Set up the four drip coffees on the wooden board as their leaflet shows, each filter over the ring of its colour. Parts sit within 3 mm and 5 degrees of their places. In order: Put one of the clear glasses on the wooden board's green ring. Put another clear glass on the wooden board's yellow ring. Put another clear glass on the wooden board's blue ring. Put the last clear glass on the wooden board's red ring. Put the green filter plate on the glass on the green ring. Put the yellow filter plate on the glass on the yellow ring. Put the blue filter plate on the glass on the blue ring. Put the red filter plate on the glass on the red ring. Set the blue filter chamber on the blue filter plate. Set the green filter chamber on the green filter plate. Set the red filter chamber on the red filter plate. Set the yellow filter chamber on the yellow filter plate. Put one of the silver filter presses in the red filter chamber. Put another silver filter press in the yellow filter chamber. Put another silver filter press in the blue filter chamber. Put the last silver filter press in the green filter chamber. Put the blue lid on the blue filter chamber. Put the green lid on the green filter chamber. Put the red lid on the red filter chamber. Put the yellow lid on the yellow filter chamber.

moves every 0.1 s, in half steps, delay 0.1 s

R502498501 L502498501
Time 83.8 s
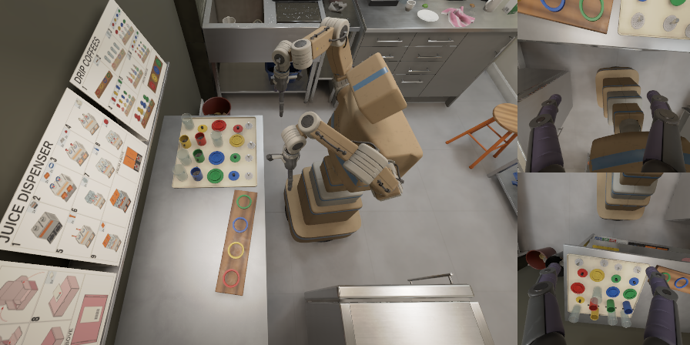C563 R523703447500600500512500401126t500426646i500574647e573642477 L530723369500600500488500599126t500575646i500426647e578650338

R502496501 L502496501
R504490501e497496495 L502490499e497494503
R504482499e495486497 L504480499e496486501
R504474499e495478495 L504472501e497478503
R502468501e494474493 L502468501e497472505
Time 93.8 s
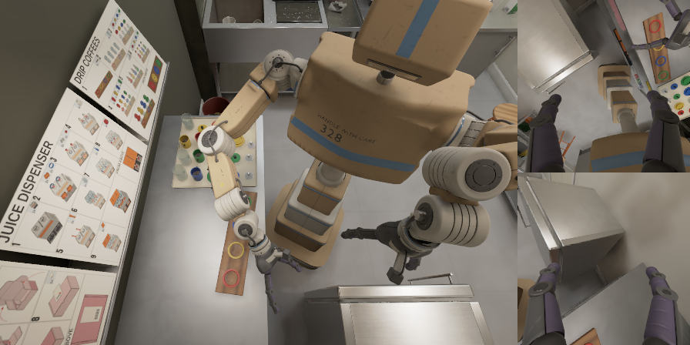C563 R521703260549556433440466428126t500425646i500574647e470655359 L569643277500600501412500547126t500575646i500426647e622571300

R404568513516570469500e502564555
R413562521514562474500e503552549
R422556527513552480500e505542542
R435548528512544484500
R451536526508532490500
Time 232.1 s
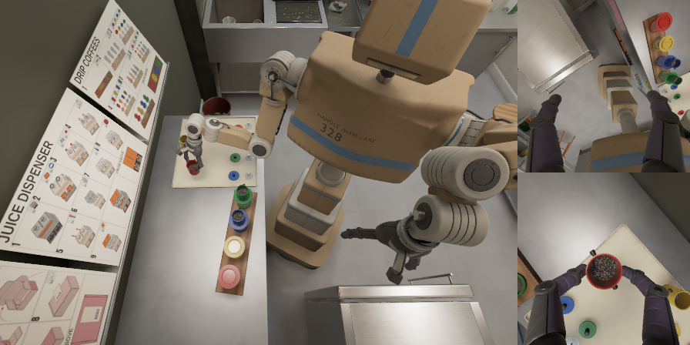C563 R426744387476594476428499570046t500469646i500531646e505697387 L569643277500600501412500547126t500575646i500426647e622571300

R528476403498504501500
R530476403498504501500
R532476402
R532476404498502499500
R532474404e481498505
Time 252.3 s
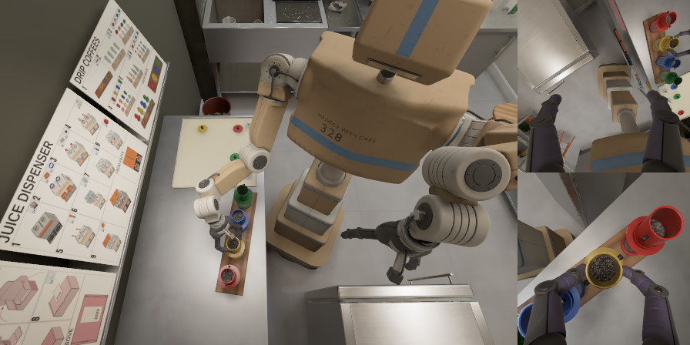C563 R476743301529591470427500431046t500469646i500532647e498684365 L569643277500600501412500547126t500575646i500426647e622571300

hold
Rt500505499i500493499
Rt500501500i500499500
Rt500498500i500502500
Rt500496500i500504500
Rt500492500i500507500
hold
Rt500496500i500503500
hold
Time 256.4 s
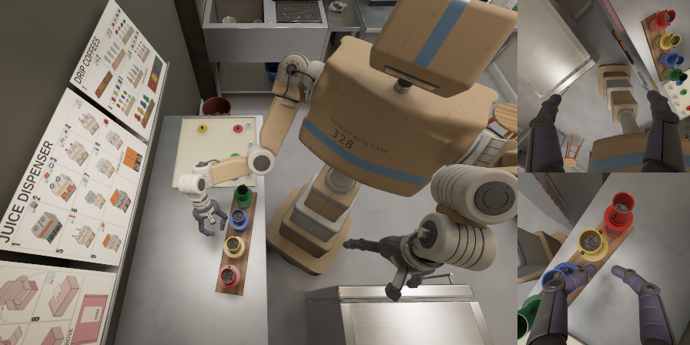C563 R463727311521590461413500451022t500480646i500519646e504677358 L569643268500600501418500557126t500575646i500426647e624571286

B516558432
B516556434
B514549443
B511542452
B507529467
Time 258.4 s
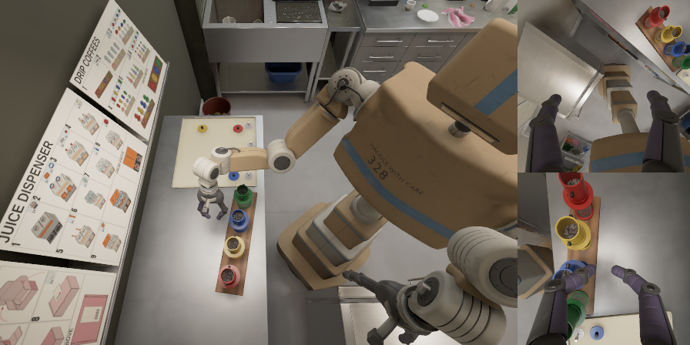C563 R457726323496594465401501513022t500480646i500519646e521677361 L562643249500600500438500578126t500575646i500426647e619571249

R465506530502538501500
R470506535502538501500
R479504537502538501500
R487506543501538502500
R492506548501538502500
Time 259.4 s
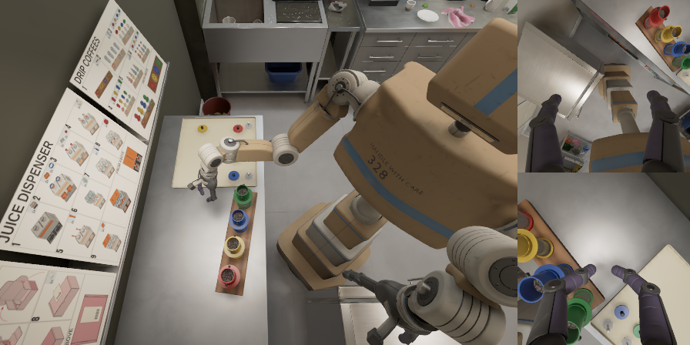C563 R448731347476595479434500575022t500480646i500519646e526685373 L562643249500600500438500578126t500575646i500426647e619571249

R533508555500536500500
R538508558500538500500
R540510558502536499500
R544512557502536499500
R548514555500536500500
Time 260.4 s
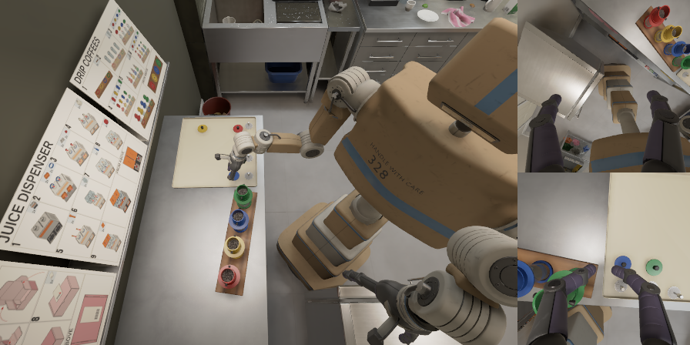C563 R470740378467595500499500600022t500480646i500519646e553699388 L562643249500600501438500578126t500575646i500426647e619571249

R551528542501536504500
R550534540502536506500
R552542538502536506500
R548552533502534508500e516476589
R542560526502530508500e499472581
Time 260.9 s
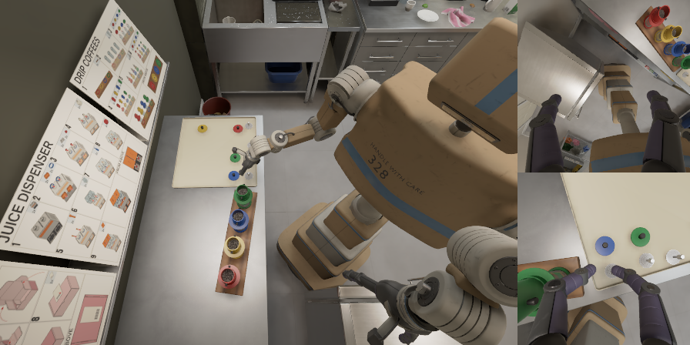C563 R484750390465593513533499594022t500480646i500519646e566698408 L562643250500600501438500578126t500575646i500426647e619571249

R532560520502522506500e492480548
R522552513501512504500e497494511
R511538503501506502500e502504491
R506524500e503506487
R504510499e502504491
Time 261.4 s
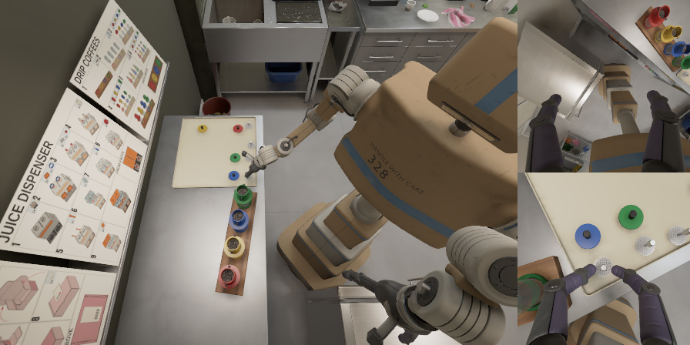C563 R490765394463591520547500588022t500480646i500519646e566694419 L562644249500600500438500578126t500575646i500426647e619571249

R502498499501500502500e501502496
R502496499e499502498
Re498500501
hold
hold
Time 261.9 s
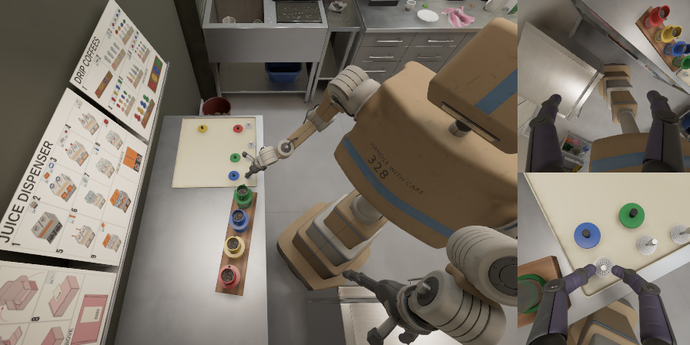C563 R490766394463591520547500588022t500480646i500519646e566695418 L562643250500600500438500578126t500575646i500426647e619571249

hold
hold
hold
R503498497
hold
R502496499
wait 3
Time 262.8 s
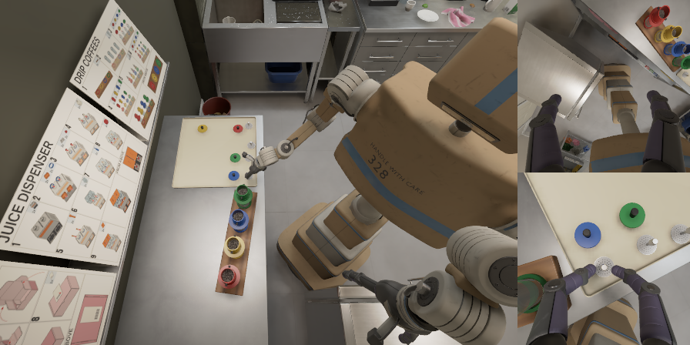C563 R490766393463591520547500588022t500480646i500519646e566695418 L562643250500600500438500578126t500575646i500426647e619571249

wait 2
R502506501
R501514502
R502518501
R504518499
R504516499
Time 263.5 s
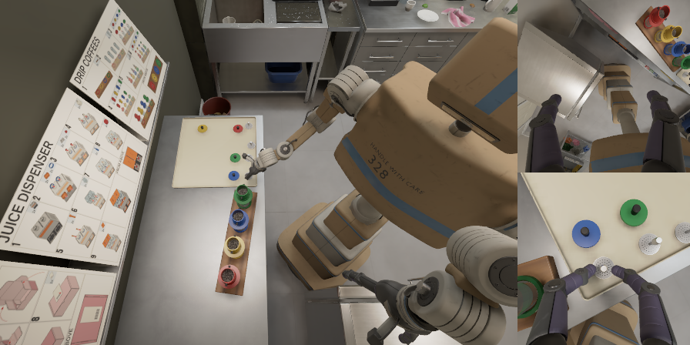C563 R490770394463591520547499588022t500480646i500519646e566695416 L562643249500600500438500578126t500575646i500426647e619571249

R502512499
R502508499
R502504501
hold
hold
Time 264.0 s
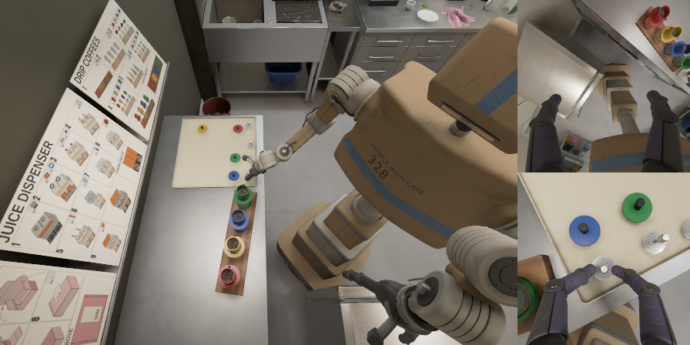C563 R490773394463591520547500588022t500480646i500519646e566696415 L562643249500600500438500578126t500575646i500426647e619571249

hold
Rt500505500i500496500
hold
Rt500505500i500495500
Rt500505500i500495500
Rt500505500i500495500
Rt500505500i500495500
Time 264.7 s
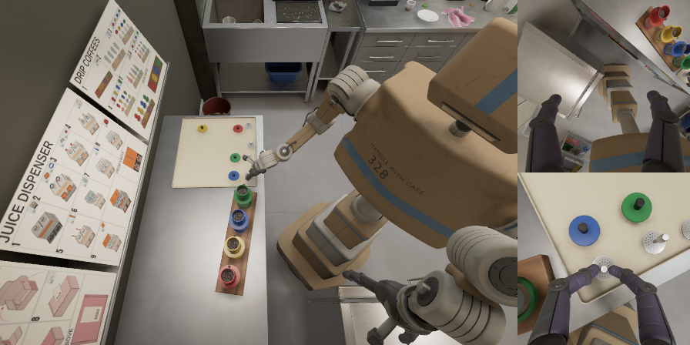C563 R490773394463591520547500588011t500486646i500514647e566696415 L562643250500600500438500578126t500575646i500426647e619571249

Rt500503498i500496498
Rt500504497i500492496
hold
Rt500507498i500491497
hold
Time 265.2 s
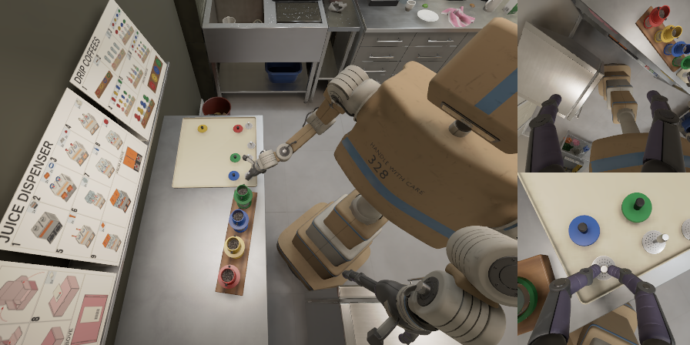C563 R490773394463591520547500588008t500488646i500513646e566696415 L562643250500600500438500578126t500575646i500426647e619571249

hold
hold
R502484499i500490497
R502468499
R501448498
R501432496500498500500
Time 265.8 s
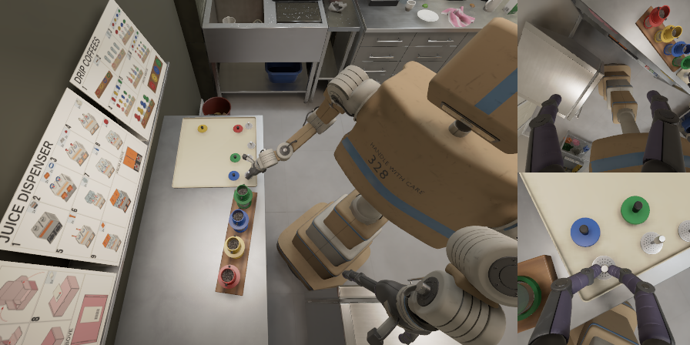C563 R490770394463591520547500588008t500489646i500513647e566695416 L562643249500600500438500578126t500575646i500426647e619571249

R501414489501496502500
R499404482501494502500
R498404469501488502500
R495404458502484501500e458486520
R493412444502478501500e453494502
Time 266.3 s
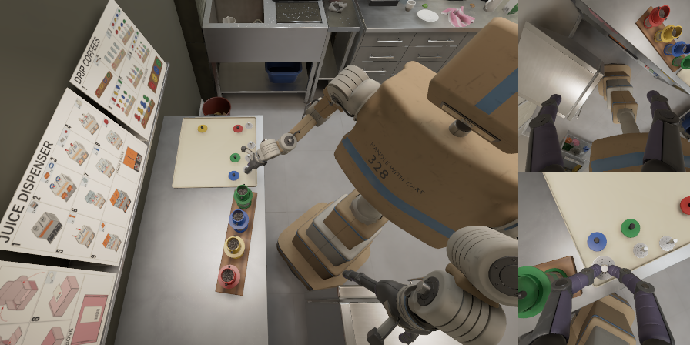C563 R489747389460590517542501591008t500489646i500513647e562692424 L562643250500600500438500578126t500575646i500426647e619571249

R491424434501474504500e456504481
R487434419501470502500e455512462
R485450413501468502500e458516445
R481462406501468502500
R479474404500468500500 L504498501
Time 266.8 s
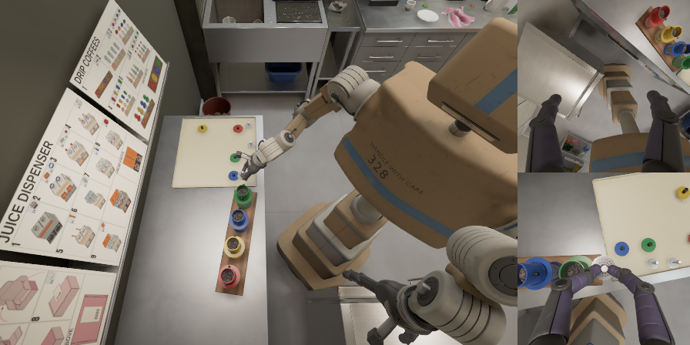C563 R485728370455589508517500599008t500489646i500513647e550692419 L562643249500600500438500578126t500575646i500426647e619571249

R478482402498468501500
R478488402498470501500
R478492402498472501500
R480496402498472501500
R481500399498472501500
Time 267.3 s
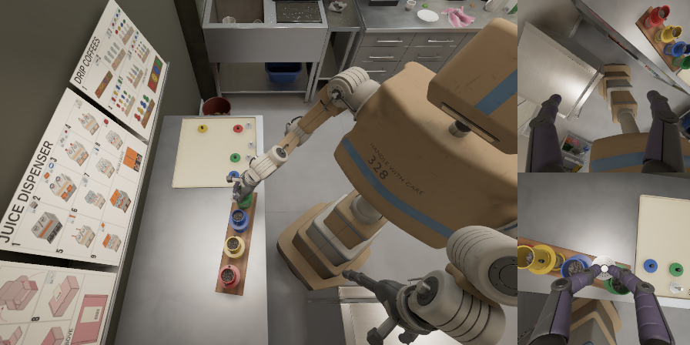C563 R478725343454589495489499599008t500489646i500513647e541695398 L562643250500600500438500578126t500575646i500426647e619571249

R484500401498476501500
R488500402498476501500
R490500399498476501500
R493500398498476501500
R498500401498478501500
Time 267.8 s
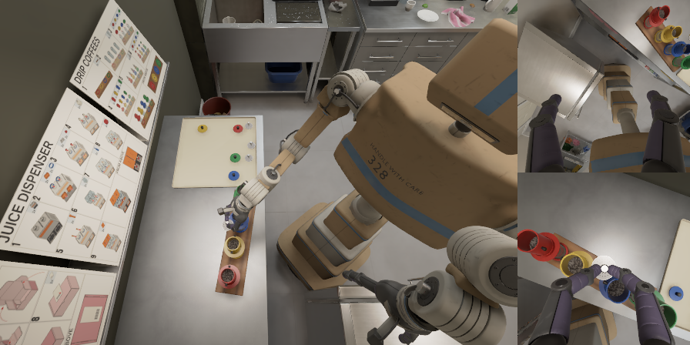C563 R473726314457589484465500594008t500489646i500513647e535692377 L562643249500600500438500578126t500575646i500426647e619571249

R502500398499478498500
R503500402499480498500
R506502405499480498500
R510504413499482498500
R512506428499486498500
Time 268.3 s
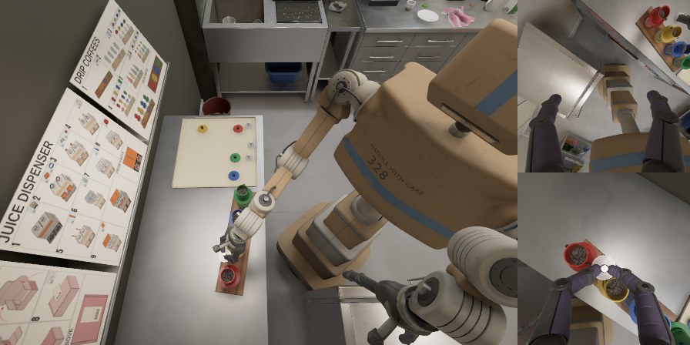C563 R472727286463590477447499585008t500489646i500513647e532682356 L562643249500600500438500578126t500575646i500426647e619571249

R511510447499488498500
R508512467499492498500
R506512484
R503506497
hold
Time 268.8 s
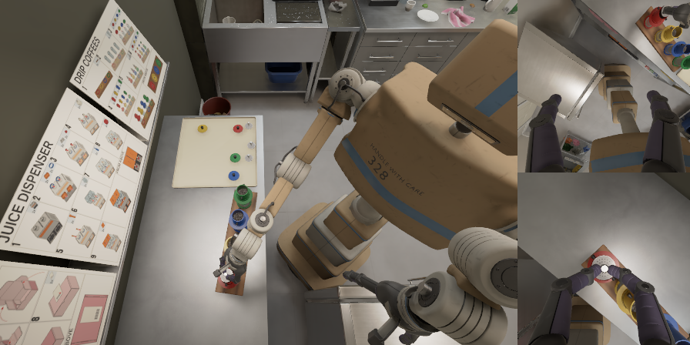C563 R474730272467591475439500579008t500489646i500513647e531673345 L562643249500600500438500578126t500575646i500426647e619571249

hold
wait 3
R502498506
hold
hold
hold
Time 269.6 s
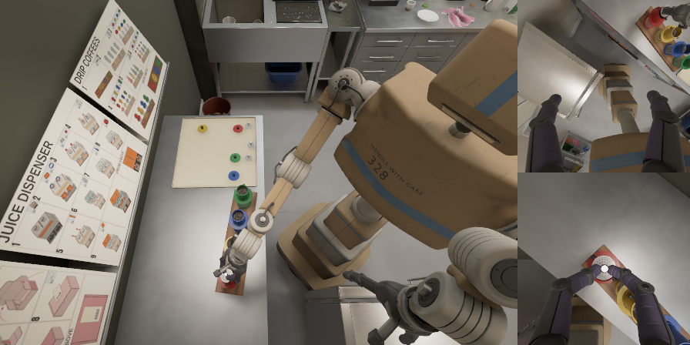C563 R474731272467591474439500579008t500489646i500513647e531673345 L562643249500600501438500578126t500575646i500426647e619571249

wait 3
R503504505
R505514505500498500500
R505520505
R503522503
R503518503
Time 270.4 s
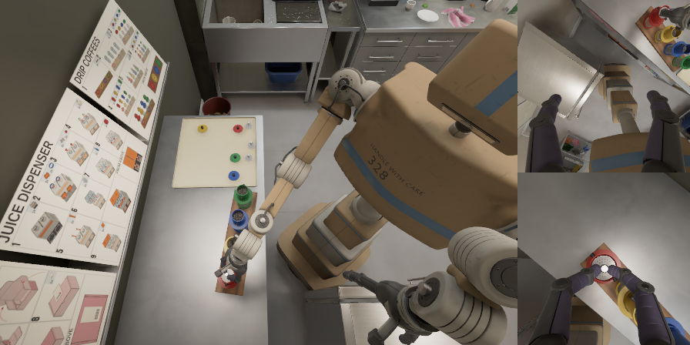C563 R474735273467591474439500579008t500489646i500513647e531674345 L562643249500600501438500578126t500575646i500426647e619571249

R503512503
R503508503
R503504503
hold
hold
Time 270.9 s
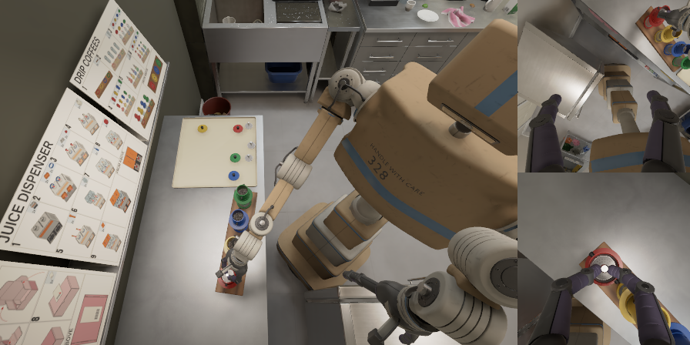C563 R474739273467591474438500579008t500489646i500513647e531673344 L562643249500600501438500578126t500575646i500426647e619571249

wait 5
Rt500503499i500495498
Rt500501500i500499500
Rt500498500i500502500
Rt500496500i500504500
hold
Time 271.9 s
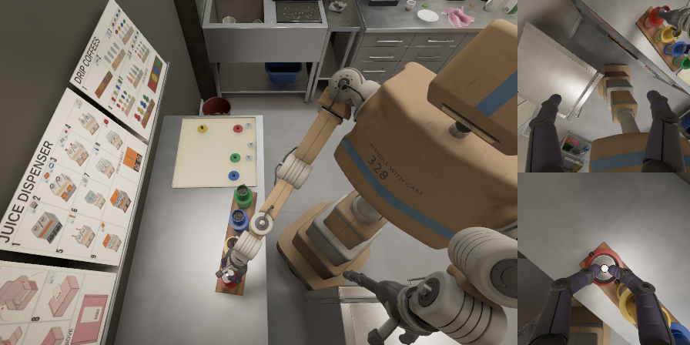C563 R474739273467591474439500579011t500487647i500515647e531673344 L562643249500600501438500578126t500575646i500426647e619571249

Ri500501500
hold
hold
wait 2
R503480505t500496499i500503499e493496504
R502464508e492502510
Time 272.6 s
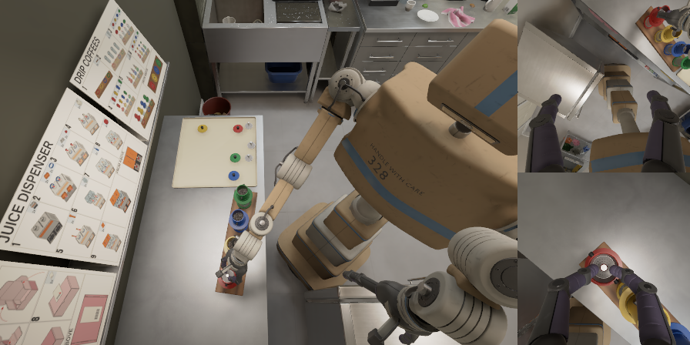C563 R474738273467591474439500579016t500484647i500516647e531673344 L562643249500600501438500578126t500575646i500426647e619571249

R495458528500506500500e496516522
R489462553500512500500e497528536
R483478577500516500500
R480496596500520500500
R480506605500522500500
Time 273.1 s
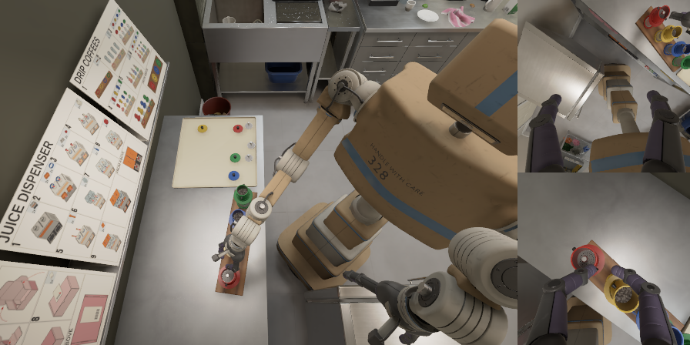C563 R471730286464591477446500584022t500480646i500519646e531680354 L562643249500600501438500578126t500575646i500426647e619571249

R482510604500520500500
R487512605502522499500
R490512602502522499500
R493512605500522500500
R497510604500522500500
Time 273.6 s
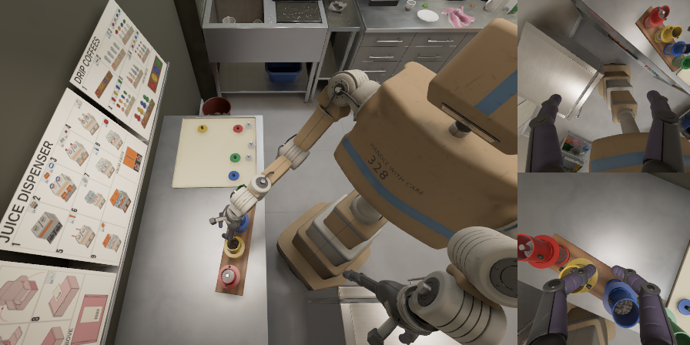C563 R467734315461591484464501593022t500480646i500519646e535691372 L562643249500600501438500578126t500575646i500426647e619571249

R500510601502522499500
R501512605502522499500
R505512602502522501500
R509510603502524501500
R513510602500522500500
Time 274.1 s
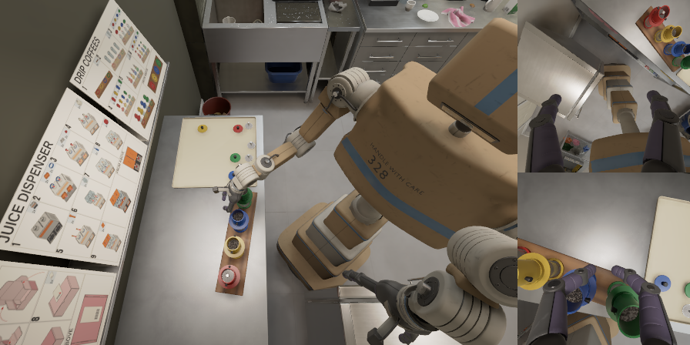C563 R467737344458591493485500599022t500480646i500519646e543696388 L562643250500600501438500578126t500575646i500426647e619571249

R514510600500522500500
R519512601502522499500
R521512600502522499500
R523510600502524499500
R525510601502524501500
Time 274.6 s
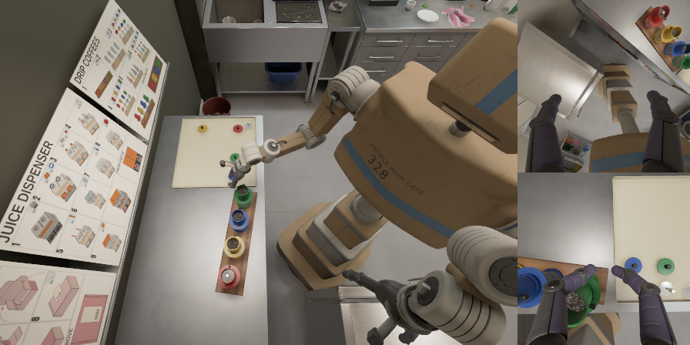C563 R471741372458591502505501600022t500480646i500519646e555699399 L562643250500600501438500578126t500575646i500426647e619571249

R529512602502524501500
R533512599500524500500
R535512598500524500500
R535514592502524501500e539498506
R537522592502524499500e535496507
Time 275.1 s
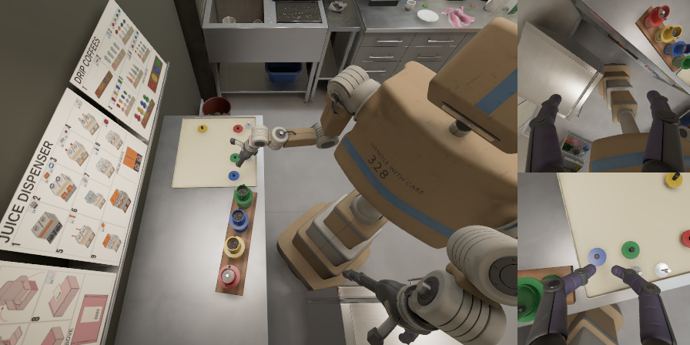C563 R479745397459591510526501597022t500480646i500519646e569700399 L562643250500600500438500578126t500575646i500426647e619571249

R538532589502524499500e530498496
R534546574501520502500e523500492
R530558558502516501500e516498500
R520556536502510499500e506498507
R513552519500506500500
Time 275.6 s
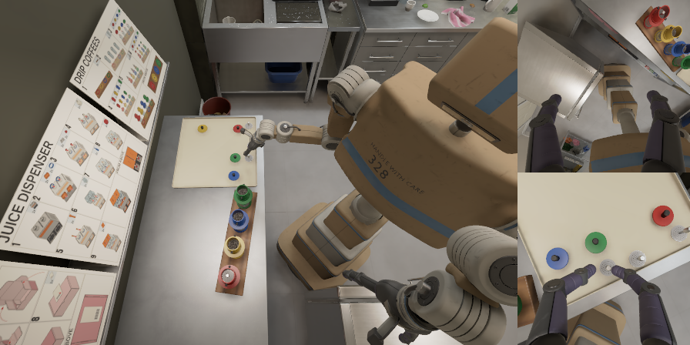C563 R488758419462591519545500589022t500480646i500519646e577700397 L562643250500600500438500578126t500575646i500426647e619571249

R506538507
R505524503
R504508501
R504500499
hold
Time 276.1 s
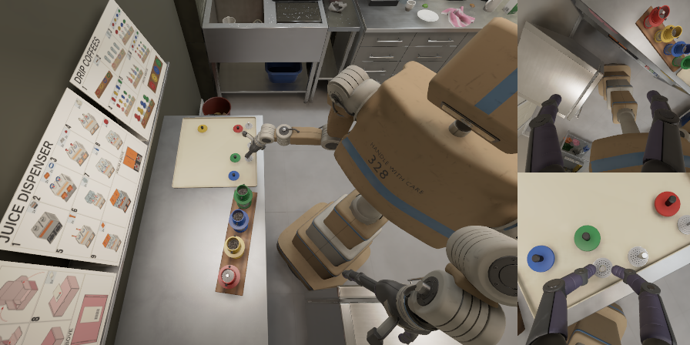C563 R489766421463591519547500588022t500480646i500519646e577700398 L562643250500600500438500578126t500575646i500426647e619571249

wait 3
R501496498
hold
R501498498
hold
hold
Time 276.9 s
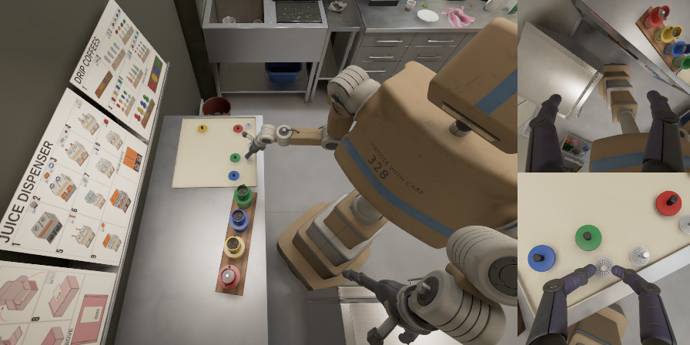C563 R489766421463591519547500589022t500480646i500519646e577700398 L562643250500600500438500578126t500575646i500426647e619571249

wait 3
R504504501
R504512501
R502518501
R502518499
R502516499
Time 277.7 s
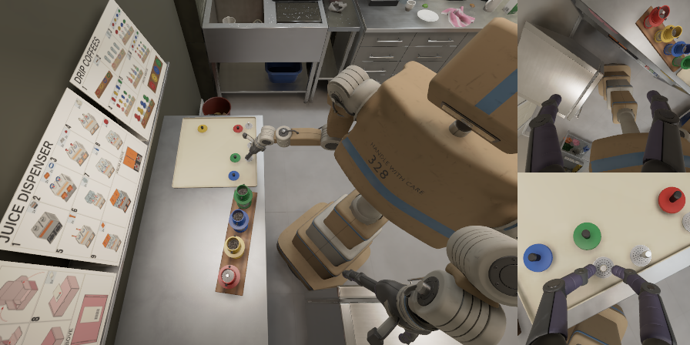C563 R489769421463591519547500589022t500480646i500519646e576700397 L562643250500600500438500578126t500575646i500426647e619571249

R502512499
R502506499
R502502499
hold
hold
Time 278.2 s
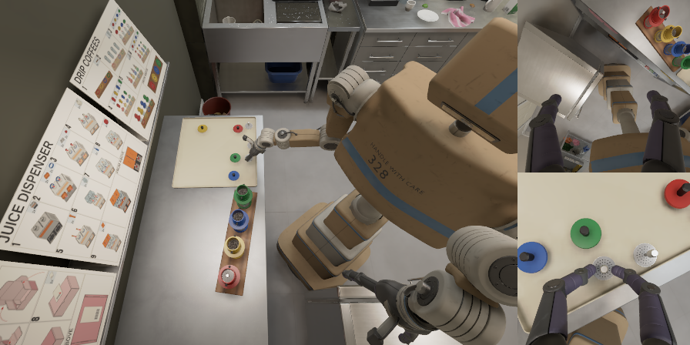C563 R489773421463591519546500589022t500480646i500519646e575700397 L562643250500600500438500578126t500575646i500426647e619571249

Rt500504500i500496500
R504498501
Rt500504500i500496500
Rt500504500i500496500
R502496499t500504500i500496500
Rt500504500i500496500
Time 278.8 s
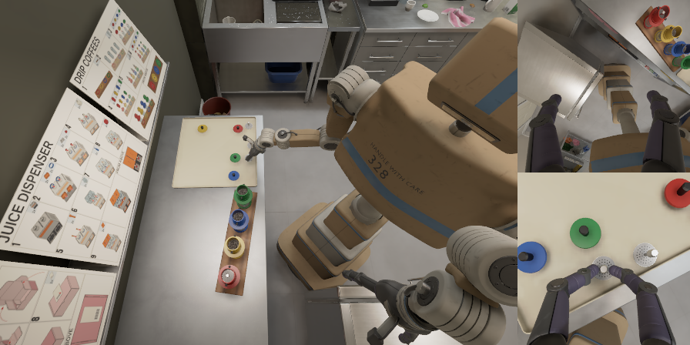C563 R489773421463591519547500589013t500485646i500515646e575700397 L562643250500600500438500578126t500575646i500426647e619571249

Rt500501500i500499500
Rt500503499i500495498
Ri500494497
Rt500504498i500493497
Ri500494498
Rt500505498
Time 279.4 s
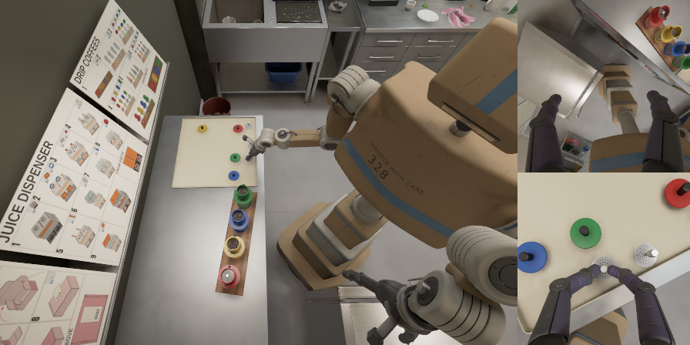C563 R489773421463591519547500589009t500487646i500513646e575700397 L562643250500600500438500578126t500575646i500426647e619571249

hold
R502494499i500493498
R502484499
R502468499
R501448498e511498510
